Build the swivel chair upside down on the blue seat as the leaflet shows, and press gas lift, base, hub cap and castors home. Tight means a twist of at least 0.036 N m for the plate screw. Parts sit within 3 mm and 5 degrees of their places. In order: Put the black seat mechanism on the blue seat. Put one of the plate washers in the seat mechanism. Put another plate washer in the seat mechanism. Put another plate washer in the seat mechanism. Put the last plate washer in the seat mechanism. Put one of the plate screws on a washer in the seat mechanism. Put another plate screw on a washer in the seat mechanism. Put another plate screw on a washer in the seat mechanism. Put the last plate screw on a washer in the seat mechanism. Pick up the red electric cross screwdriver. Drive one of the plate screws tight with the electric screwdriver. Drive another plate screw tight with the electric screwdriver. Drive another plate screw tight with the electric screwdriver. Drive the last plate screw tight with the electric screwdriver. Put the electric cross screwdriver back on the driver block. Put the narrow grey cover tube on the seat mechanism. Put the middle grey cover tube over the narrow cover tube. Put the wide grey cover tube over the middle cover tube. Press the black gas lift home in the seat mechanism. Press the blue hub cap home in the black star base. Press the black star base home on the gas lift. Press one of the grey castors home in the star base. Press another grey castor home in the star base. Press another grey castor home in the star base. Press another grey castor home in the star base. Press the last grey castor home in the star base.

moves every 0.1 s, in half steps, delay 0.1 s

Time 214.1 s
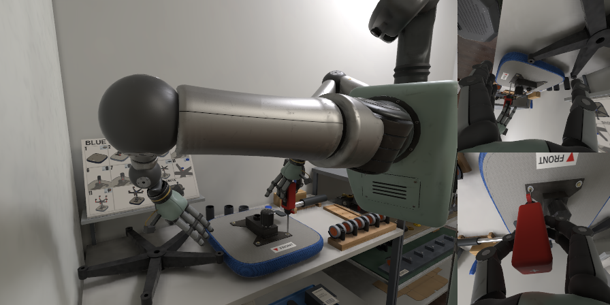C509 R556581486483595527411497455035t500472644i523524646m500526646r477579645e609472510 L465584422532584544420500560126t500576645i523426647m500426647r477426647e474499326

R502498499500494500500
R502494499
R502488501
R502476501
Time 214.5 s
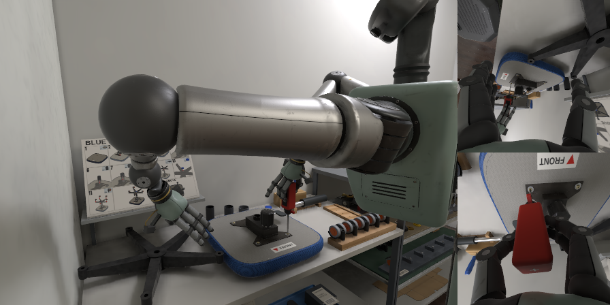C509 R556581486483595526412497452035t500472644i523524646m500526646r477579645e610472511 L465584422532584544420500560126t500576645i523426647m500426647r477426647e474499326

R505466505e520478497
R510464522e538480502
R512462544e556488510
R517464572500504500500e575498518
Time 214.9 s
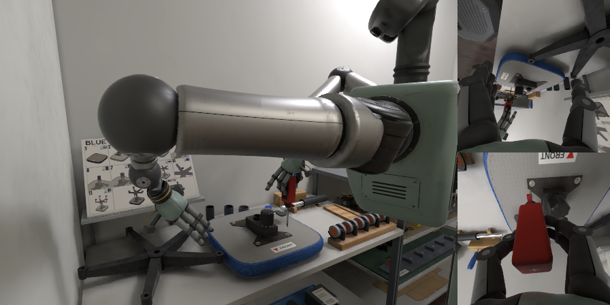C509 R556574489482595526412497452035t500472644i523524646m500526646r477579645e615469510 L465584422532584544420500560126t500576645i523426647m500426647r477426647e474499326

R523468595500506500500e584506519
R526472607500504500500e585512517
R525476611500504500500e576516513
R527480617500506500500e565520510
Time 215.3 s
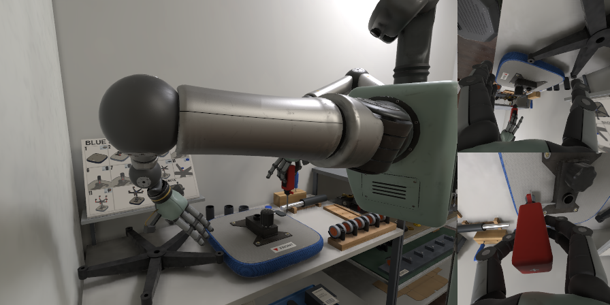C509 R561568511483595527411497455035t500472644i523524646m500526646r477579645e633469514 L465584423532584544420500560126t500576645i523426647m500426647r477426647e474499326

R527486617500506500500e552520509
R527490617500506500500e541520508
R524492616e532536512
R526496615502504499500e521534511
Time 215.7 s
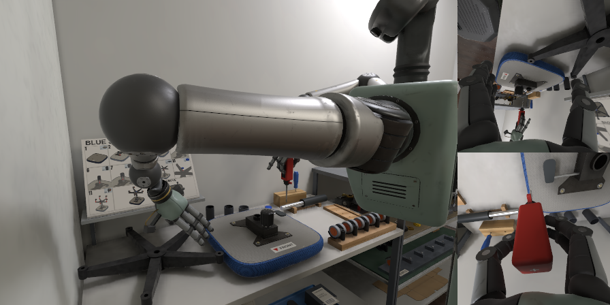C509 R566566537484595527409497459035t500472644i523524646m500526646r477579645e646474517 L465584423532584544420500560126t500576645i523426647m500426647r477426647e474499326

R526500615502506499500
R524502614502506501500e499530511
R524506616502506501500e489534513
R526512615500506500500e476524510
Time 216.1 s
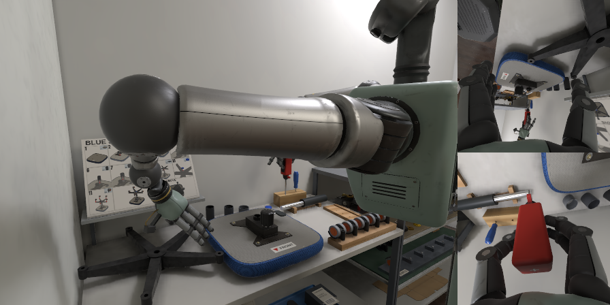C509 R571567563485595528407497462035t500472644i523524646m500526646r477579645e650481519 L465584423532584544420500560126t500576645i523426647m500426647r477426647e474499325

R524512614500506500500e466528511
R526518613502506499500
R523522612
R520522600502504501500e432538510
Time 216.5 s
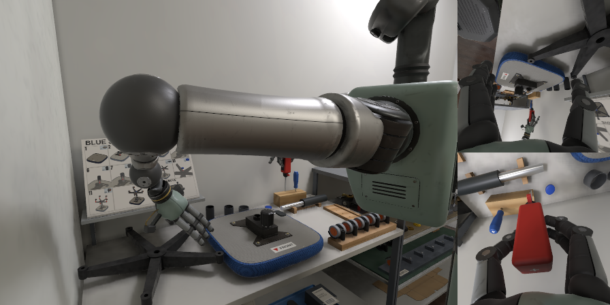C509 R577571589487595528406497466035t500472644i523524646m500526646r477579645e643488521 L465584423532584544420500560126t500576645i523426647m500426647r477426647e474499325

R516520585502504501500e427544507
R511514557502504499500
R504506532
R501500512
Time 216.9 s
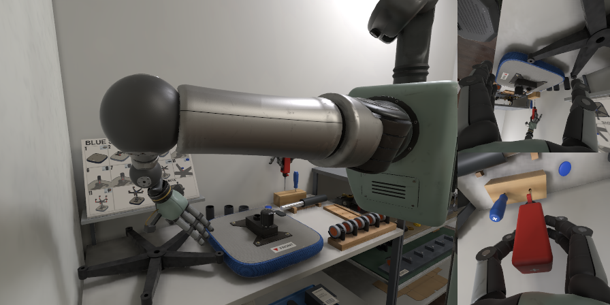C509 R580576606488595528405497469035t500472644i523524646m500526646r477579645e630495523 L465584423532584544420500560126t500576645i523426647m500426647r477426647e474499325

hold
hold
hold
hold
hold
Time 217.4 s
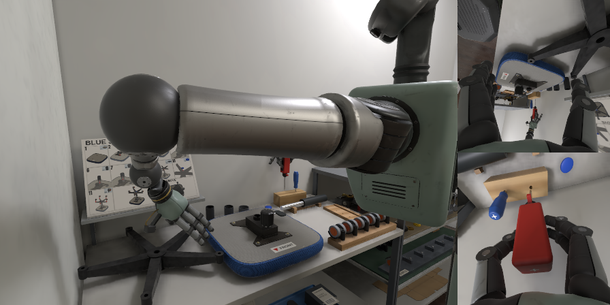C509 R580576607488595529405497469035t500472644i523524646m500526646r477579645e627496522 L465584423532584544420500560126t500576645i523426647m500426647r477426647e474499325

R500496494
hold
hold
R501496496
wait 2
R501500496
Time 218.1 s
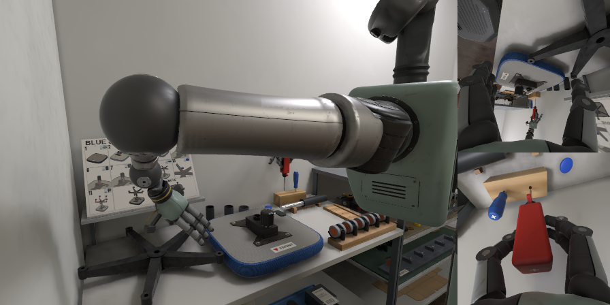C509 R580576607488595529405497469035t500472644i523524646m500526646r477579645e628496522 L465584423532584544420500560126t500576645i523426647m500426647r477426647e474499325

R499506496
R499508498
R501508498
R501510498
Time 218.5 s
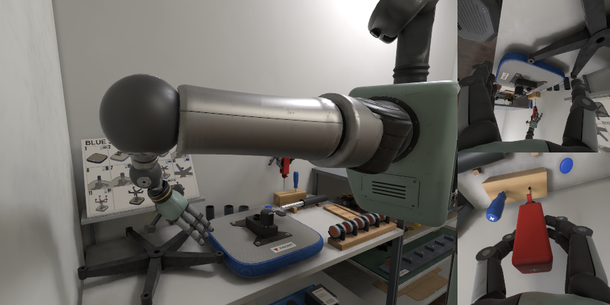C509 R579578607488595529405497469035t500472644i523524646m500526646r477579645e627497522 L465584423532584544420500560126t500576645i523426647m500426647r477426647e474499325

R503516497
R503526495
R503534495
R501540498
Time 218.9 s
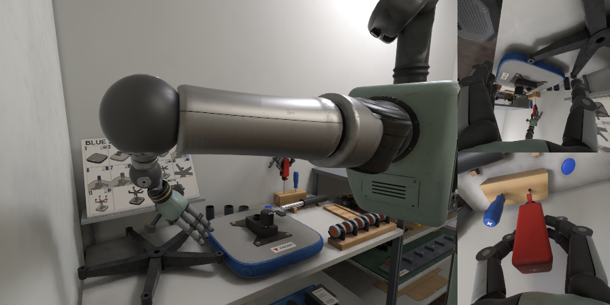C509 R579583607488595529405497469035t500472644i523524646m500526646r477579645e627500523 L465584423532584544420500560126t500576645i523426647m500426647r477426647e474499325

R501542498
R501540496
R501532496
R501518496
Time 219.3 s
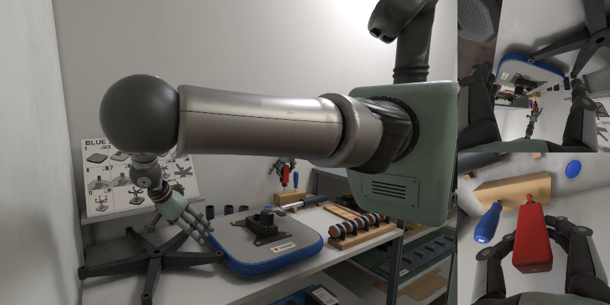C509 R579592607488595529405497469035t500472644i523524646m500526646r477579645e626505523 L465584423532584544420500560126t500576645i523426647m500426647r477426647e474499325

R503508497
R501500498
hold
hold
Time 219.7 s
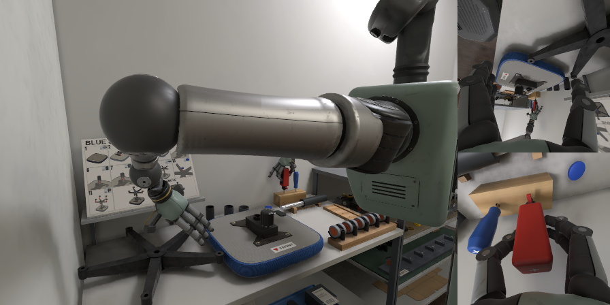C509 R579596607488595529405497469035t500472644i523524646m500526646r477579645e625508523 L465584423532584544420500560126t500576645i523426647m500426647r477426647e474499325

hold
R503496495498500501500
R501498496t500523492i500483494m500481493
R501498496500500500500t500508498i500494498m500493498
Rt500499500i500501500m500501500
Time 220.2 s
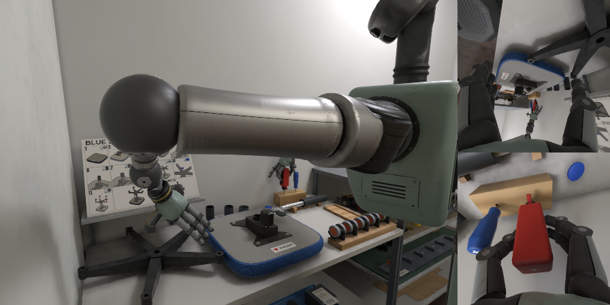C509 R579596607488595528405497469036t500472644i523524646m500526646r477579645e624508523 L465584423532584544420500560126t500576645i523426647m500426647r477426647e474499325

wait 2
Rt500499500i500501500m500501500
Rt500498500i500503500m500503500
Rt500493500i500509500m500507500r500508496
Rt500488500i500511500m500510500r500514492
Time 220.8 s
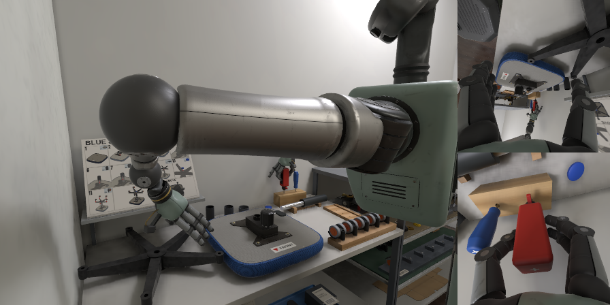C509 R579596607488595528405497469042t500469645i523527646m500528646r477579645e625508523 L465584423532584544420500560126t500576645i523426647m500426647r477426647e474499325

Rt500488500i500512500m500511500r500514492
Rt500493500r500511492
Rr500509493
Rr500508493
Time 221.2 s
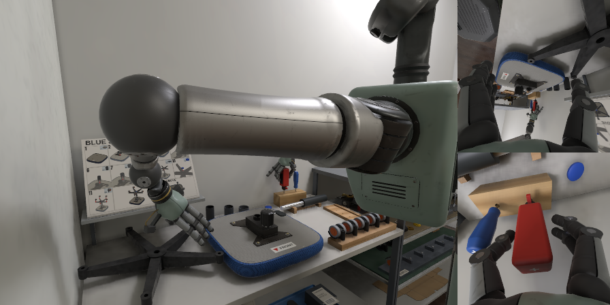C509 R579596607488595528405497469063t500458645i523539647m500539646r477593637e625508523 L465584423532584544420500560126t500576645i523426647m500426647r477426647e474499325

Rr500507494
R503496497
R503490495
R504482493
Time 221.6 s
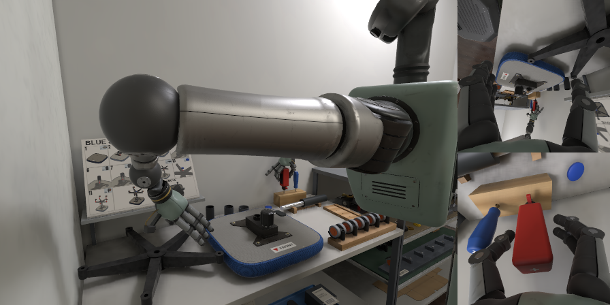C509 R579596607488595528405497469065t500458645i523541646m500541646r477602630e625508523 L465584423532584544420500560126t500576645i523426647m500426647r477426647e474499325

R505466488
R508452483
R509440479
R510434477e524454498
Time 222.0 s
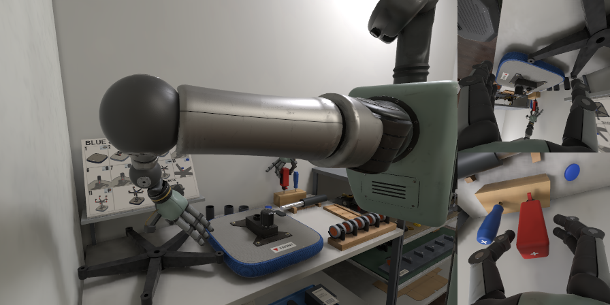C509 R580589605488595529405497469065t500458645i523541646m500541646r477602629e630503523 L465584423532584544420500560126t500576645i523426647m500426647r477426647e474499325

R509438479e524462496
R508446481e515470496
R507462488e505480497
R504476493e499492498
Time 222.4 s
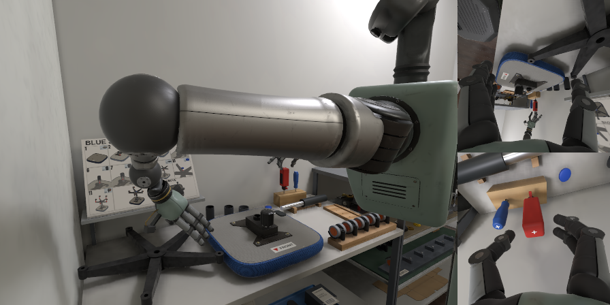C509 R582576601488595529405497469065t500458645i523541646m500541646r477602629e637494523 L465584422532584544420500560126t500576645i523426647m500426647r477426647e474499325

R503488495
hold
hold
hold
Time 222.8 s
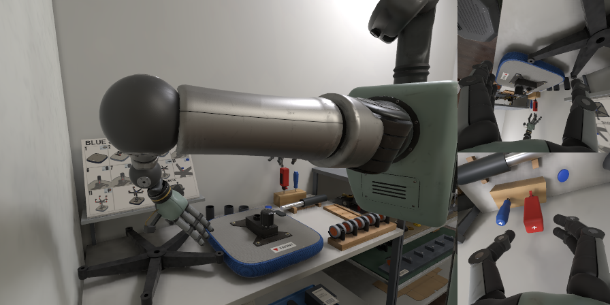C509 R582573600488595528405497469065t500458645i523541646m500541646r477602629e638493523 L465584423532584544420500560126t500576645i523426647m500426647r477426647e474499325

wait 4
Rt500498501i500502501m500502501r500499501
Rt500490503i500510502m500510502r500492506
Rt500479503i500519502m500517502r500482512
Rt500471500i500528500m500526500r500476515
Rt500478499i500520499r500479512
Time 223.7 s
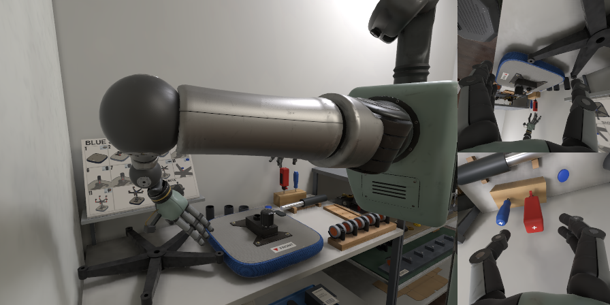C509 R582573600488595528405497469091t500445648i523554649m500554649r477591638e638493523 L465584423532584544420500560126t500576645i523426647m500426647r477426647e474499325

Ri500514497m500514498
Rt500492498m500508498
Ri500504499m500505499
Rr500499500
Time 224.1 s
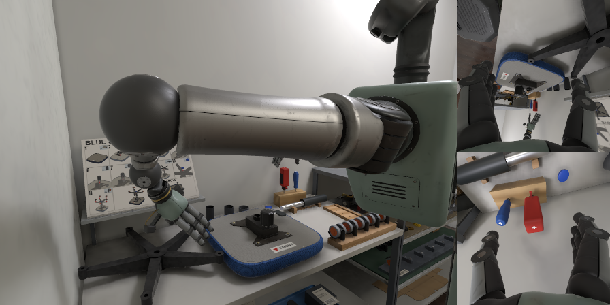C509 R582573600488595528405497469126t500426646i523572647m500572647r477575647e638493523 L465584423532584544420500560126t500576645i523426647m500426647r477426647e474499325

R499498496502496499500t500502499i500496500m500496500r500496500
R493496489501488498500t500507500i500491500m500491500r500493500
R482492480505476497500t500510500i500489500m500489500r500491500
R469488469509462494500t500510500i500490500m500489500r500490500
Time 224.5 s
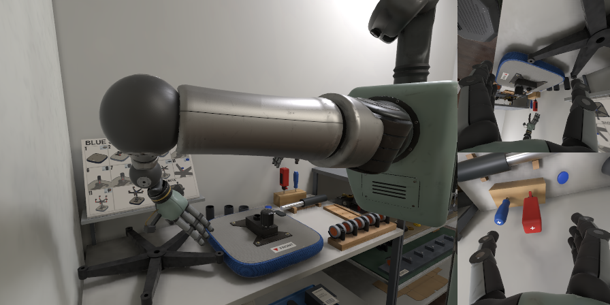C509 R581573599487595529407499463120t500430646i523567647m500567647r477568647e638493523 L465584423532584544420500560126t500576645i523426647m500426647r477426647e474499325

R456486460510448491500t500509500i500490500m500490500r500490500
R447488454512438491500t500507500i500489500m500489500r500489500
R439490450516434490500t500506500i500489500m500489500r500489500
R437492450517432487500t500506499i500489500m500489500r500489500e486480495
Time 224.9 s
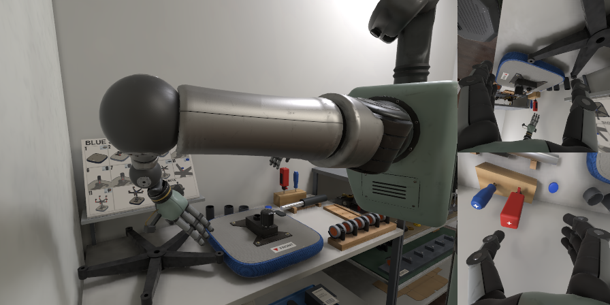C509 R570571590481593531431509429097t500440646i523554647m500554647r477555647e641490522 L465584423532584544420500560126t500576645i523426647m500426647r477426647e474499325

R436496453517434487500t500507499i500489500m500489500r500490500e481488497
R434500453519434487500t500508499i500495500m500495500r500490500e478504502
R433504456519434487500t500509500i500495500m500495500r500496500e475504500
R431506458521434486500t500510500r500496500e466492497
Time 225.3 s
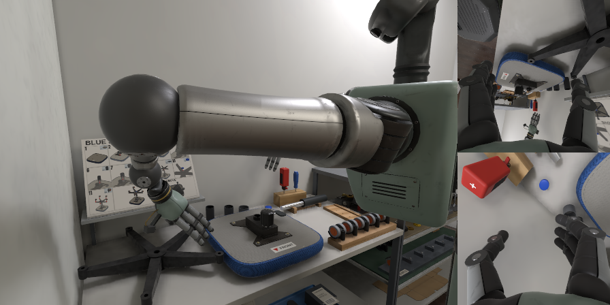C509 R555570580475591533475527407079t500447645i523544647m500544647r477543647e638488521 L465584422532584544420500560126t500576645i523426647m500426647r477426647e474499325

R431508458523434486500t500503500i500499500m500499500r500500499
R429510459523434486500t500506500i500495500m500495500r500494500e460504498
R430514461524436488500t500499500i500499500m500499500r500499500e459516500
R430518461526438487500t500503500r500499500e459524500
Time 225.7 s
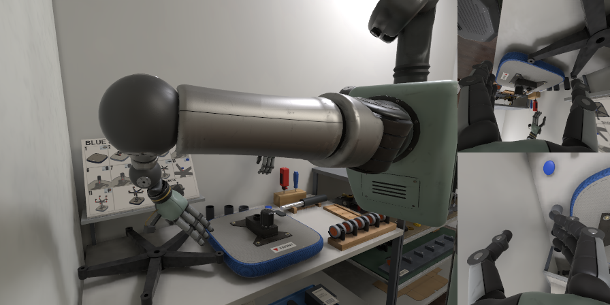C509 R539573571468588534526543413069t500454645i523540647m500540647r477540647e631487521 L465584422532584544420500560126t500576645i523426647m500426647r477426647e474499326

R430520461527436485500i500499500m500499500r500499500e452522498
R429520465529438484500t500512499i500494499m500494499r500494499e444510492
R427524465531438486500t500501500i500501500m500501500r500501500e440514491
R429528465531438486500t500501500i500501500m500502500r500502500e444524492
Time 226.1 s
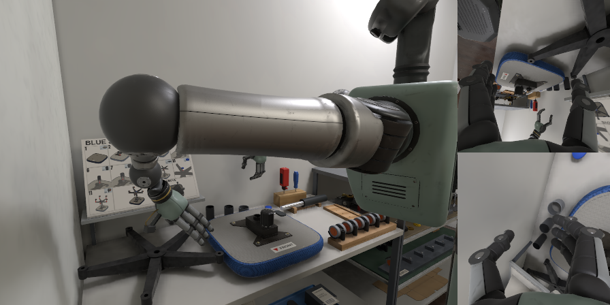C509 R523578563461585536566553447061t500459645i523537646m500537646r477537646e621490520 L465584423532584544420500560126t500576645i523426647m500426647r477426647e474499325

R429530467531440486500i500503500e441526489
R427532467533440485500e440528485
R428534469535440485500e440532483
R428538469535440483500e439538479
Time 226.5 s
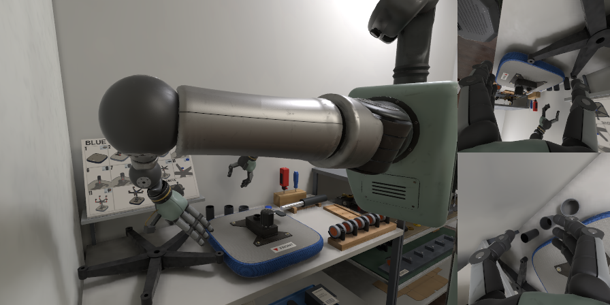C509 R506585555454581537586550496064t500458645i523540646m500540647r477540647e609495517 L465584422532584544420500560126t500576645i523426647m500426647r477426647e474499325

R430542471535442483500e438542475
R430546469537442484500e439548473
R432550470539444484500e442554470 Le498500509
R437556473539444484500e446564467 Le498500509
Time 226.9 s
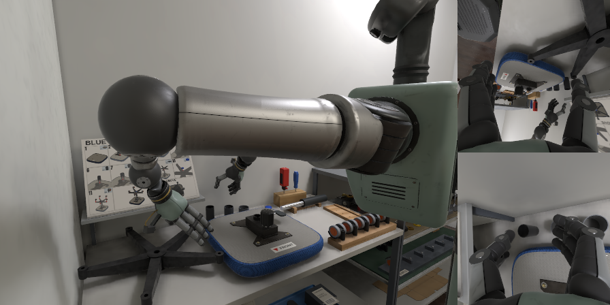C509 R490595549449577537582532547064t500458645i523540646m500540647r477540647e596503512 L465584422532584544420500560126t500576645i523426647m500426647r477426647e474500325

R444556475538448486500e452562465
R453554479534454487500e457560464
R465542484528464489500e469552467
R481528491519478493500e477536475
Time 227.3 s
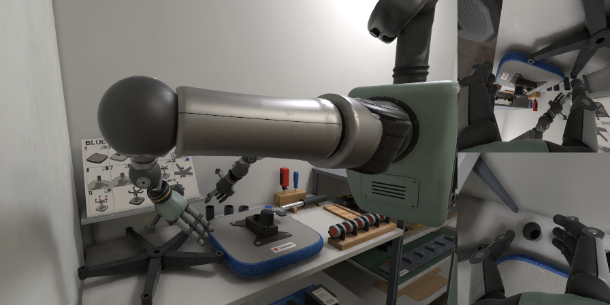C509 R477607544443573537561507579064t500458645i523540646m500540647r477540647e585516505 L465584422532584544420500560126t500576645i523426647m500426647r477426647e474500325

R492514494510488497500
R499504496
hold
hold
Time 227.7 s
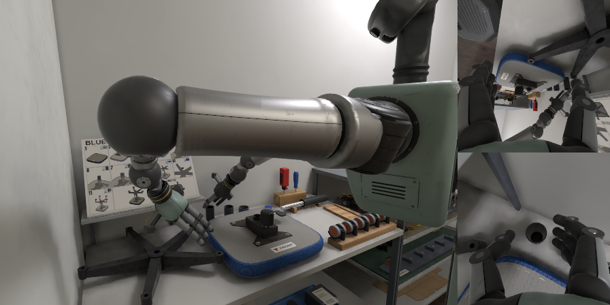C509 R475610543442572538554500584064t500458645i523540646m500540647r477540647e582520502 L465584422532584544420500560126t500576645i523426647m500426647r477426647e474500325

hold
hold
R505496503
hold
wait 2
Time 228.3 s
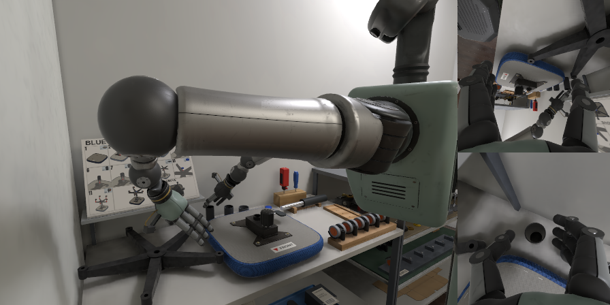C509 R475610543442572538554500584064t500458645i523540646m500540647r477540647e582520502 L465584422532584544420500560126t500576645i523426647m500426647r477426647e474500325

R501504504
R500512506
R500522506
R501526504
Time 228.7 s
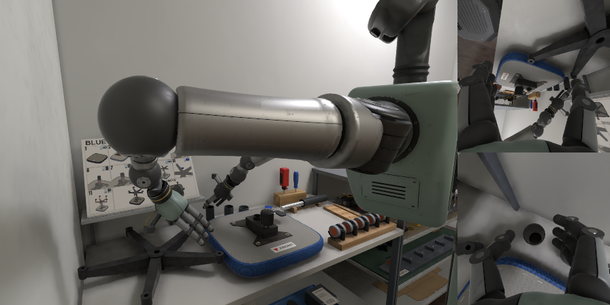C509 R475612544442572538555500584064t500458645i523540646m500540647r477540647e581521501 L465584422532584544420500560126t500576645i523426647m500426647r477426647e474500325

R502528501
R504528501
R504522499
R501516498
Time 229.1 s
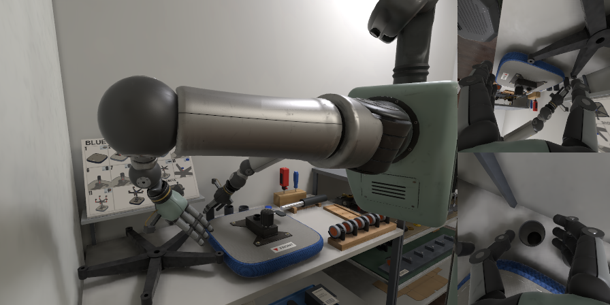C509 R475619545442572538555500584064t500458645i523540646m500540647r477540647e580527498 L465584422532584544420500560126t500576645i523426647m500426647r477426647e474500325

R502506499
hold
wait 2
Rt500503500i500496500m500496500r500496500
R504498499t500507500i500493500m500493500r500493500
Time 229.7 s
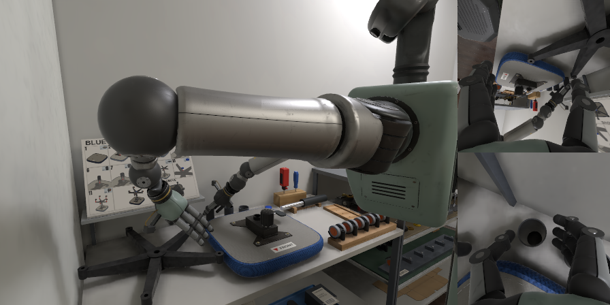C509 R474621545442572538554500584064t500458645i523540646m500540647r477540647e579529497 L465584422532584544420500560126t500576645i523426647m500426647r477426647e474500325

Rt500510500i500490500m500490500r500490500
Rt500512500i500489500m500489500r500489500
Rt500512500i500489500m500489500r500489500
Rt500504499i500498500m500498500r500498500
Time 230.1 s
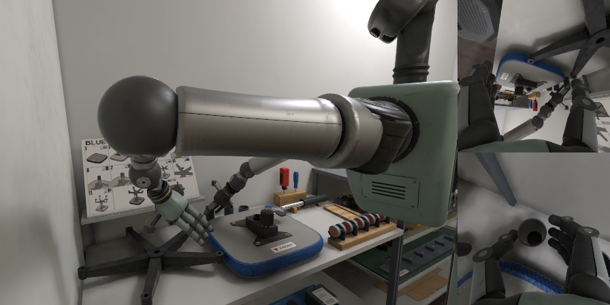C509 R474621545442572538554500584047t500466645i523531647m500531647r477531647e579529497 L465584422532584544420500560126t500576645i523426647m500426647r477426647e474500325

Rt500501500i500499500m500499500r500499500
Ri500498500r500498500
Rt500504500i500498500m500497500r500498500
Rt500507498i500497499m500496499r500497499
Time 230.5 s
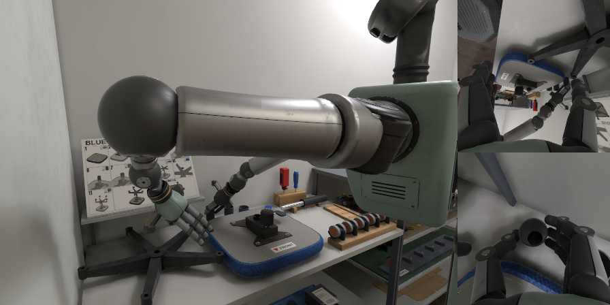C509 R474621545442572538555500584041t500470645i523526647m500528647r477526647e579529497 L465584422532584544420500560126t500576645i523426647m500426647r477426647e474500325

Rt500510497i500496499m500495499r500496499
Rm500494498
Rt500508498m500492498r500496499
hold
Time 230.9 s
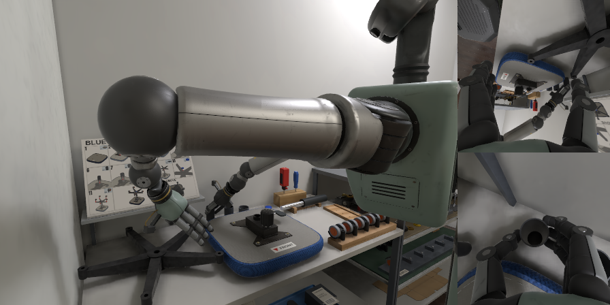C509 R474621545442572538555500584038t500473644i523523646m500529647r477525646e579529497 L465584422532584544420500560126t500576645i523426647m500426647r477426647e474500325

hold
R504494499
R506490498
R506482498
R507474496
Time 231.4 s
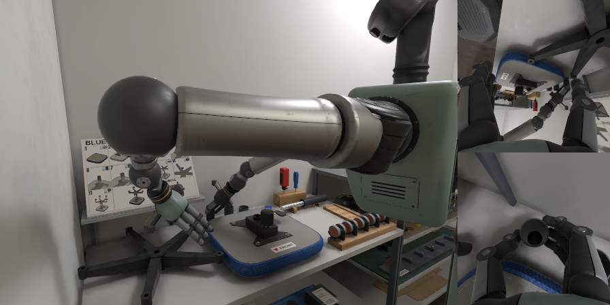C509 R475620545442572538555500584038t500473644i523523646m500528647r477525646e580528497 L465584422532584544420500560126t500576645i523426647m500426647r477426647e474500325

R512460491
R521446484
R535432474500502500500
R550426462500506500500
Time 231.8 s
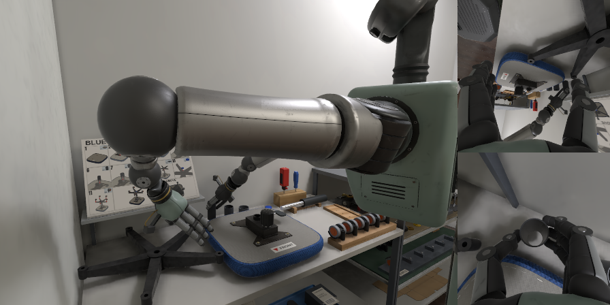C509 R477612543442572538555500584038t500473644i523523646m500528647r477525646e584520503 L465584422532584544420500560126t500576645i523426647m500426647r477426647e474500325

R563426450500506500500
R572434442500506500500
R574442437500508500500
R580448434499508498500
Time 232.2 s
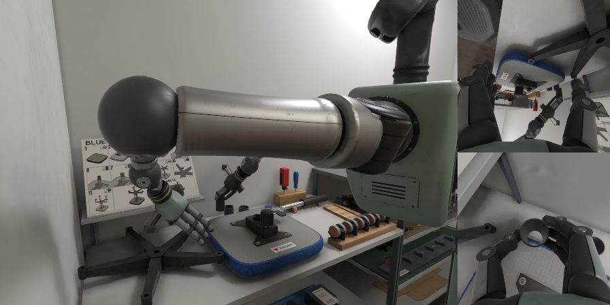C509 R490597533443572541558500581038t500473644i523523646m500528647r477525646e596505512 L465584422532584544420500560126t500576645i523426647m500426647r477426647e474500325

R582454433499508498500
R584462433500508500500
R587474430500508500500e524474506
R587484430500508500500e513478501
